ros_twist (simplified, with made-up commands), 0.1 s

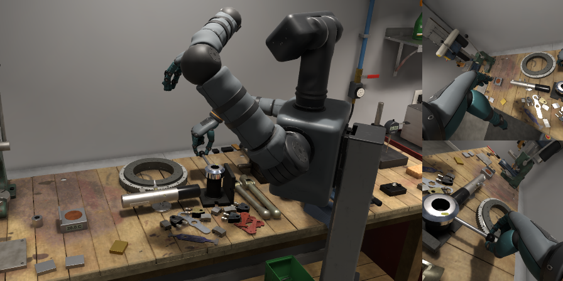R 485 -355 986, 0 0 -100, 72 70 0, 10, tips 16 30 124, 16 64 125, 6 45 63, -10 43 56, -22 42 51. L 383 -19 1339, 0 0 -100, -100 0 0, 96, tips 15 12 123, 21 -106 124, 4 -106 125, -13 -107 122, -28 -104 102. Camera -109 1028 1683, 34 -85 -39, -92 -39 5

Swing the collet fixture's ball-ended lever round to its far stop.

right_twist: {linear: {x: 0.062, y: 0.077, z: 0.000}, angular: {x: 0.02, y: 0.00, z: 0.72}}
right_gripper: {position: 0.000}
right_thumb: {thumb_x: 0.000, thumb_y: 0.000, thumb_z: 0.000}
right_index: {index_x: 0.000, index_y: 0.000, index_z: 0.000}
right_middle: {middle_x: 0.000, middle_y: 0.000, middle_z: 0.000}
right_ring: {ring_x: 0.000, ring_y: 0.000, ring_z: 0.000}
right_little: {little_x: 0.000, little_y: 0.000, little_z: 0.000}
left_twist: {linear: {x: 0.000, y: 0.000, z: 0.000}, angular: {x: 0.00, y: 0.00, z: 0.00}}
left_gripper: {position: 0.096}
left_thumb: {thumb_x: 0.000, thumb_y: 0.000, thumb_z: 0.000}
left_index: {index_x: 0.000, index_y: 0.000, index_z: 0.000}
left_middle: {middle_x: 0.000, middle_y: 0.000, middle_z: 0.000}
left_ring: {ring_x: 0.000, ring_y: 0.000, ring_z: 0.000}
left_little: {little_x: 0.000, little_y: 0.000, little_z: 0.000}
